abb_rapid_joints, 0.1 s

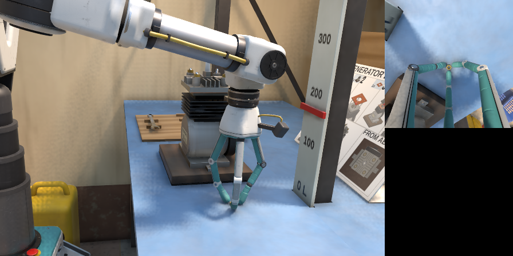R joints 84 54 -94 64 -90 76 -8, 623 -410 773, 0 0 -100, -95 -31 0, 19, tips 0 -15 199, 13 8 199, -14 8 199. Torso joints 312. Camera 443 -1052 1121, 13 95 -29, 99 -12 5
MoveAbsJ [83.5,54.5,-94.1,63.9,-90.3,76.0,-8.1], vmax, fine, tool0;
g_MoveTo 18.6;
Set_thumb [0.0,-15.3,199.1];
Set_index [13.5,8.1,198.9];
Set_middle [-14.1,7.8,199.3];
Set_torso [312.0];

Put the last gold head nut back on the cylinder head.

MoveAbsJ [83.2,54.3,-94.1,63.7,-90.3,75.7,-8.2], vmax, fine, tool0;
g_MoveTo 18.9;
Set_thumb [0.0,-14.8,198.9];
Set_index [12.9,7.6,198.8];
Set_middle [-13.7,7.6,199.2];
